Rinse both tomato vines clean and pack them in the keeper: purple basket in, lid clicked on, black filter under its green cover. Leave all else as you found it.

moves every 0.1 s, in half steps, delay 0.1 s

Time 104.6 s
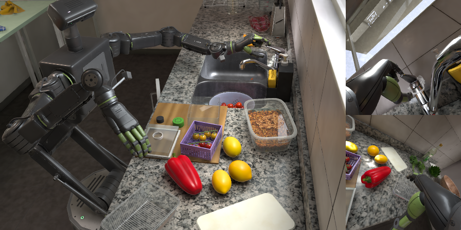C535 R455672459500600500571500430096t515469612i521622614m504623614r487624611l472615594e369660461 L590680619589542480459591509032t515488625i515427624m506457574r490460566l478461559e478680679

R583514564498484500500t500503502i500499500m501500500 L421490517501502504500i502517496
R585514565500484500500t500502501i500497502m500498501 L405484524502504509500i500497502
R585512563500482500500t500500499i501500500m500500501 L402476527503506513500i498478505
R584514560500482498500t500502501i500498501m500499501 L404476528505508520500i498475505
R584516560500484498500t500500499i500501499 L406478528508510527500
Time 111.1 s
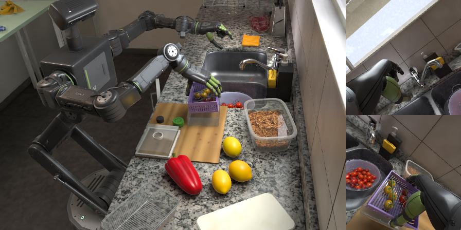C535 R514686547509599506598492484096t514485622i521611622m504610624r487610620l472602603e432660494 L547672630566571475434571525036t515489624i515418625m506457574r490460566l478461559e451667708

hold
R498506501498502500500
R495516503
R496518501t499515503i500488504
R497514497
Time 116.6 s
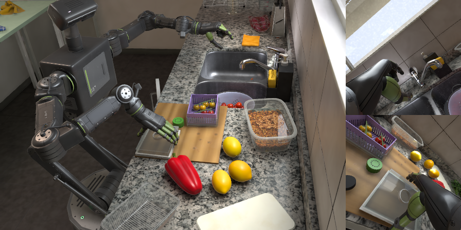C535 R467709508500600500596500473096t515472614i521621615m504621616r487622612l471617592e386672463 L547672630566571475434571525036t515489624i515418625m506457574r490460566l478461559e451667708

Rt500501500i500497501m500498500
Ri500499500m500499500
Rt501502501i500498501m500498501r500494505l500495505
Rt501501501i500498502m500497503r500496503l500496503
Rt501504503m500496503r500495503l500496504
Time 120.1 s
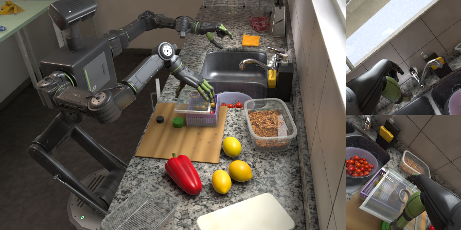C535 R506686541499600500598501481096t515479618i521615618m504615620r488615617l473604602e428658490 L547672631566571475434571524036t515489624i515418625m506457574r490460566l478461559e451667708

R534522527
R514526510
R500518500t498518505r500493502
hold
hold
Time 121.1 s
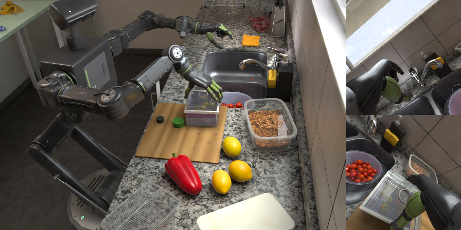C535 R513692547500600502599500483096t515479618i521615618m504615620r487614617l472605602e434661497 L547672631566571475434571524036t515489624i515418625m506457574r490460566l478461559e451667708

R496512499500500498500
R496514501497500497500
R495512503497500497500
R495508503495500497500
R493504504495498495500
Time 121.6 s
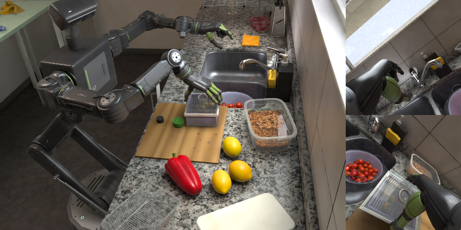C535 R513696547502600501599498484096t515479618i521615618m504615620r487614617l472605602e433663496 L547672631566571475434571524036t515489624i515418625m506457574r490460566l478461559e451667708

R493504504t499517505i499487504
R496504499
R501502494
R505500489
R502500490501500502500
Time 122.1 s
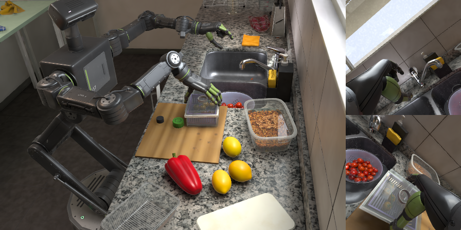C535 R513697547504600499599496485096t516479618i521615618m504614621r487614617l472605602e433664496 L547672631566571475434571524036t515489624i515418625m506457574r490460566l478461559e451667708

R500502494503500503500
R499504498505500503500
R499506498507500506500
R498510500
R498512500t497517505i499488504r501494502
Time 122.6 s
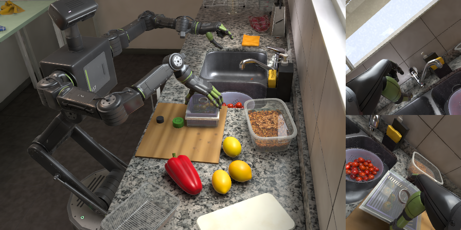C535 R513699546500600503599500485096t516479618i521615618m504614621r487614617l472605602e433665495 L547672630566571475434571524036t515489624i515418625m506457574r490460566l478461559e451667708

R496514499
R496520499
R496524499
R496528499
R496528499
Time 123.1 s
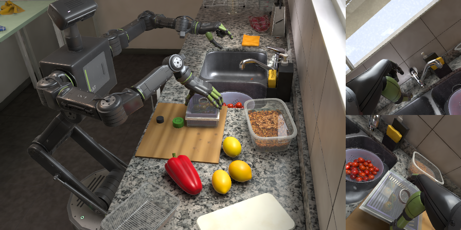C535 R513700546502600503599499485096t515478618i520615618m504614620r488614617l472606601e433666495 L547672631566571475434571524036t515489624i515418625m506457574r490460566l478461559e451667708

Rt500524507i500488505m500493502r500498501
R497526497
hold
R499522498t499518506i500491504m500495502r500498501
R499510498t500506502i500497501m500498500r500499500l500501500
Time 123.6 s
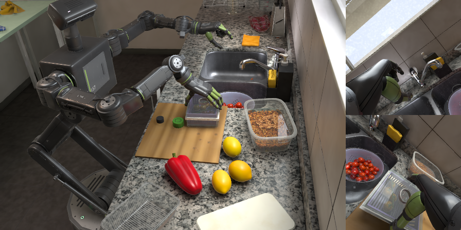C535 R513700547502600503599499485096t515478618i520616618m504615620r487615617l472606601e433666495 L547672631566571475434571524036t515489624i515418625m506457574r490460566l478461559e451667708

R499498498t500499499i500501499m500501499r500501499
R499496498t500497498i500503498m500503498r500503498l500503498
Rt499495497i500504497m500505497r500504497l500505496
Rt500489490i500511490m500511491r500508494l499516486
R496492499t498490491i500508493m500509493r500508494
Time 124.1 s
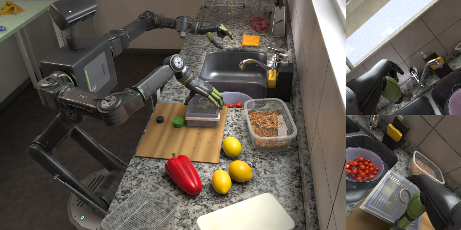C535 R514700546500600503599500485096t515474615i520620615m504619618r487619614l472609599e433666495 L547672630566571475434571525036t515489624i515418625m506457574r490460566l478461559e451667708

R496476499t500496495i500505496r500507494l498511489
R494458499r500504497
R484438500
R469430499t500500501
R448446495t500500501
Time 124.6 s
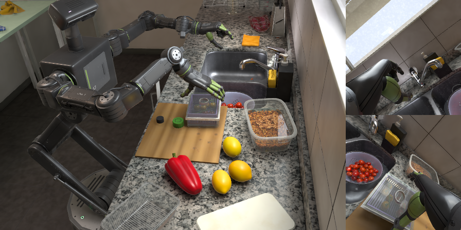C535 R511690546500600503599500485096t515467609i520627610m504627612r487627608l471620589e433661495 L547672631566571475434571524036t515489624i515418625m506457574r490460566l478461559e451667708

R430472493
R436490492
R456496495
R478498499
R492498500
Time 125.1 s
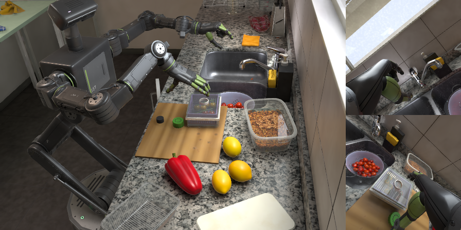C535 R498685545501600503599500485096t515467610i520627610m504627612r487627608l471620589e427658488 L547672630566571475434571525036t515489624i515418625m506457574r490460566l478461559e451667708

hold
hold
Ri501499501
Rt500502502i501497503m500499501r500498501
Rt500507506i502491508m501494505r500476508l500495505
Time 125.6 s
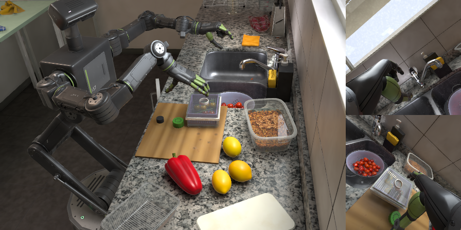C535 R497685545500600503599500485096t515467610i521626610m504627612r487627608l471620589e427658488 L547672630566571475434571524036t515489624i515418625m506457574r490460566l478461559e451667708

Rt501514510i502486511m502487510r500436500l503461516
Rt500518510i502485510m502483511r502422473l506428500
Rt500514508i501488507m502485509r503441455l507427468
Rt500508504i501492504r502473462l506458455
Rr501493479l502490470
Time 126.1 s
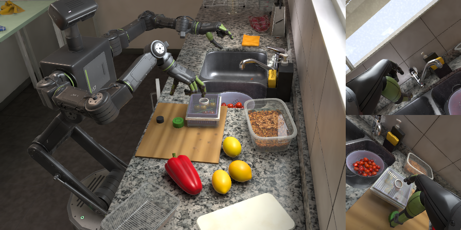C535 R498685545500600503599500485096t515486622i523609623m506609624r489544580l478542581e427658488 L547672630566571475434571524036t515489624i515418625m506457574r490460566l478461559e451667708

Rt500501500l500499491
R494500499t499506501i500494501m500494500r501500495l500500496
R480500497500498500500t499513501i500488501m500488500
R464500497498496500500t500515502i500486501m500488500
R444502494498494500500t500511501i500488500m500488500
